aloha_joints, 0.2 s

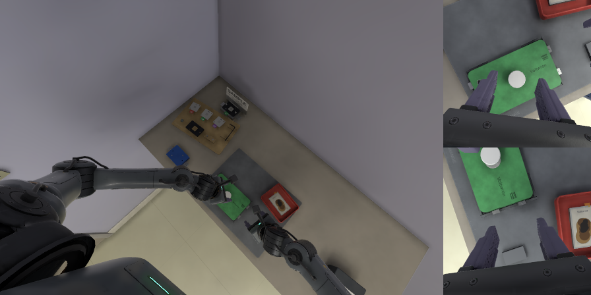R joints 28 36 -86 97 -24 -38 -142, 311 -57 90, 19 34 -92, 95 -31 8, 60. L joints 5 36 -55 102 -24 -47 -139, 332 96 109, 29 -28 -92, -69 -72 0, 60. Torso joints 757. Base. Camera 206 32 985, 30 21 -93, 57 -82 0
[0.081, 0.631, -0.955, 1.772, -0.413, -0.822, -2.422, 0.63, 0.495, 0.633, -1.503, 1.686, -0.420, -0.659, -2.481, 0.64, 0.757, 0.000, 0.000, 0.000]

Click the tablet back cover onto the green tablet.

done
